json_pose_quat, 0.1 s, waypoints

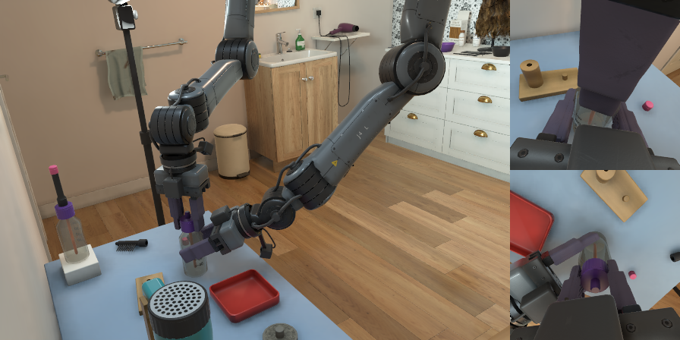R 482 -74 119, -1 0 -100, 36 -93 0, 34. L 485 -76 61, 50 -75 -43, -84 -55 -1, 50. Base. Camera 979 565 555, -69 -62 -39, -64 76 -8
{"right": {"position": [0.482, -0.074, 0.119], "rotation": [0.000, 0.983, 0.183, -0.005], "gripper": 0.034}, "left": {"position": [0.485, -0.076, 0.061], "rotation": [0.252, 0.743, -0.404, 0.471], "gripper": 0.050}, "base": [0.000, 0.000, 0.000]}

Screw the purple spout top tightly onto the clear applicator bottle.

{"right": {"position": [0.483, -0.073, 0.119], "rotation": [-0.002, 0.987, -0.160, 0.003], "gripper": 0.000}, "left": {"position": [0.484, -0.077, 0.062], "rotation": [0.258, 0.741, -0.409, 0.466], "gripper": 0.041}, "base": [0.000, 0.001, 0.001]}
